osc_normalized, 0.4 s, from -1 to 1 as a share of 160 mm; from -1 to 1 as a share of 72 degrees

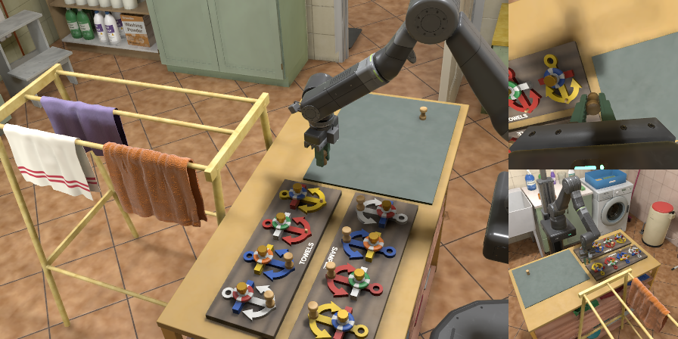R 621 -5 109, 0 -1 -100, -17 -99 1, 21. Base. Camera 179 1142 1109, 39 -67 -64, -90 -41 -12

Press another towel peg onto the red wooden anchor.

[-0.077, 0.703, -0.006, 0.000, 0.000, 0.000, 0.80, 0.000, 0.000, 0.000]
